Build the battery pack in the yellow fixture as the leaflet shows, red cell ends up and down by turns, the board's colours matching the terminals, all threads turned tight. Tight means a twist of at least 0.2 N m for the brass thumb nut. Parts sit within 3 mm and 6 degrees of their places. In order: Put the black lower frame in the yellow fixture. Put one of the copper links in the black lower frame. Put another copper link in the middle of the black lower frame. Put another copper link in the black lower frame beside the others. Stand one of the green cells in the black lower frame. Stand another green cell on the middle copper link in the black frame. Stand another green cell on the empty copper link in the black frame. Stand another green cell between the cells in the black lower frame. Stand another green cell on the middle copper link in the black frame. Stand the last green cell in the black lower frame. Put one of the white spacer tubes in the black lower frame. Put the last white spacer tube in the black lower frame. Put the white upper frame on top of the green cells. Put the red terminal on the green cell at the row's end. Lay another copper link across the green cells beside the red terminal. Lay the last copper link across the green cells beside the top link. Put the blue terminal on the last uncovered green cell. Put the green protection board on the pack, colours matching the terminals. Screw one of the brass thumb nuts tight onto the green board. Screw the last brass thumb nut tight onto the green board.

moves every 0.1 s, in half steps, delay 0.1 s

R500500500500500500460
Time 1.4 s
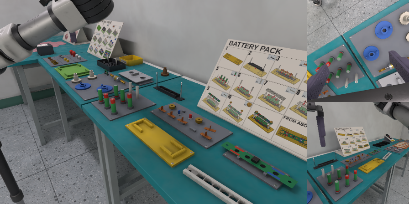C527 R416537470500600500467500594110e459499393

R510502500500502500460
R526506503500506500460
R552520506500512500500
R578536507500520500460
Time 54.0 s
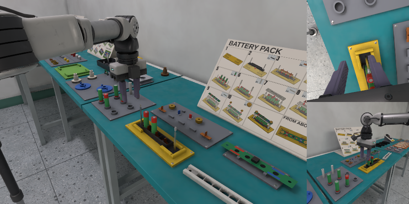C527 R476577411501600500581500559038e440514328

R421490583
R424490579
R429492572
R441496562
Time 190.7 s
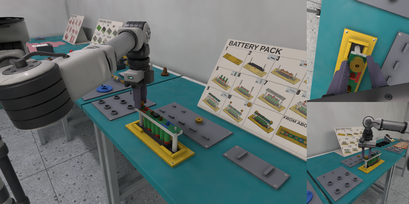C527 R486581404500600500531500595033e452532321

R500500500498396499480
R501500498498396499500
R500500500499402502500
R500502500499438502500
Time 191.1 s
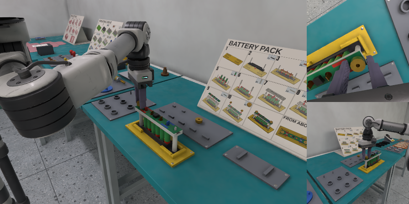C527 R487581404501600500455500589033e452535321

hold
hold
hold
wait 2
R500502500498542499500e496470495
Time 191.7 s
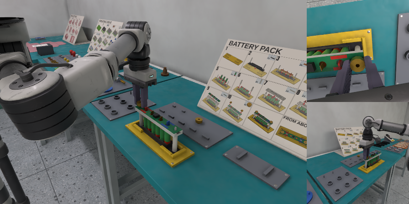C527 R486581404500600500432500574025e453536322

R500502500498586499500e492448494
R500502500500604500500
R500502500500606500500
R500502500500604500500
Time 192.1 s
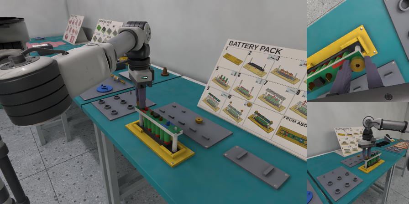C527 R487581404500600500477500597025e452529321

R500502500500604500500
R499502502500604500500
R499502502500604500500
R499502502501604498500
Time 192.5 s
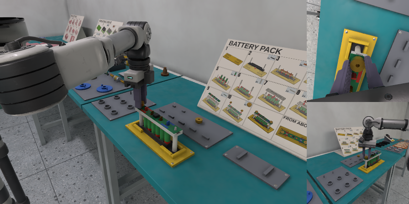C527 R487581404500600500552500585025e451525321

R499502502501604498500
R501502503500604500500
R501502503500604500500
R501502503501604498500e498484504
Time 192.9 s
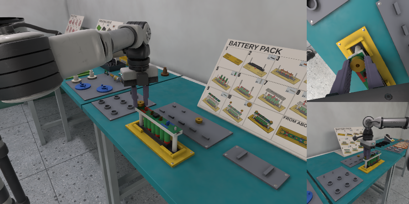C527 R486581404499600500597501523025e450520321

R501502503501604498500
R501502503501604498500e496492498
R501502503501604498500e498498499
R503502504501604498500
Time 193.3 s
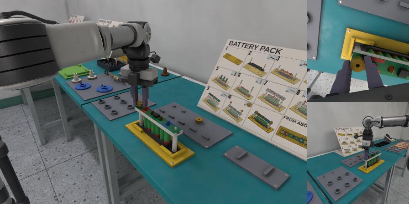C527 R486581404499600500585500448025e450516322

R503502504501604498500
R502502501501604498500
R502502501501604498500
R502502501501604498500
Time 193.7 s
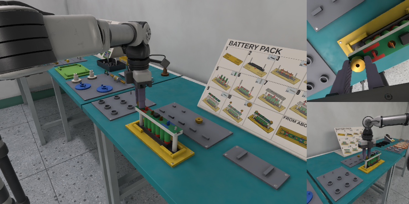C527 R486581404500600500524500403025e449512323

R502502501501604498500e495478504
R502502501503604499500e496492500
R502502501503604499500e497494501
R503502499500604500500e503516495
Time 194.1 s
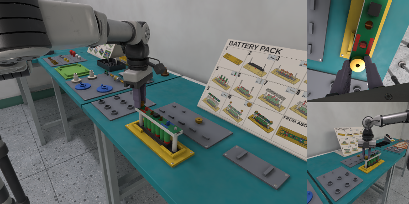C527 R486581404500600500449500414025e448507324

R503502499500604500510e504514497
R503502499501606498507
R502502501501598498500
R502502501500562500500
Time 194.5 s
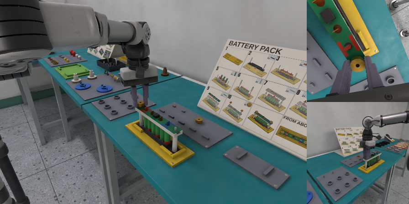C527 R486581404500600500403500476025e448507324

R500502500500518500500
R500500500500462500500
R500498500500418500500e504532488
R500500500500400500500
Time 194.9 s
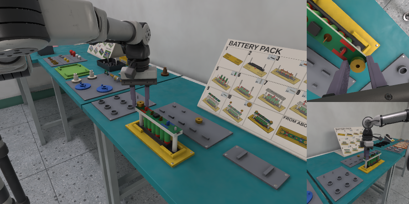C527 R486581404500600500400500491032e448505324

R501500498500396500500
R500500500500394500500
R500500500500396500500
R500500500498396499500
